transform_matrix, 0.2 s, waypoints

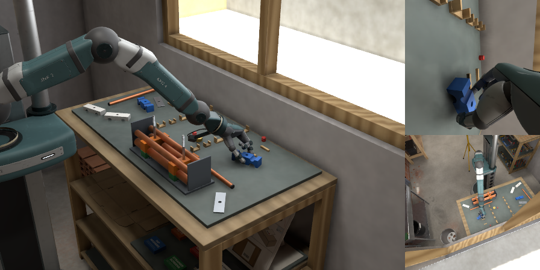R 312 695 35, 58 22 -79, -36 93 0, 27, tips 15 18 124, 15 75 125, 6 43 74. Base. Camera 1343 -228 853, -71 52 -47, 59 81 -1
matrix: -0.734 -0.356 0.578 0.312 -0.281 0.935 0.218 0.695 -0.618 -0.003 -0.786 0.035; gripper: 0.027; thumb: 0.015 0.018 0.124; index: 0.015 0.075 0.125; middle: 0.006 0.043 0.074
base: 0.000 0.000 0.000

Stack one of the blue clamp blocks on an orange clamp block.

matrix: -0.734 -0.356 0.578 0.312 -0.281 0.935 0.217 0.695 -0.618 -0.003 -0.786 0.036; gripper: 0.020; thumb: 0.015 0.023 0.124; index: 0.015 0.071 0.126; middle: 0.006 0.044 0.074
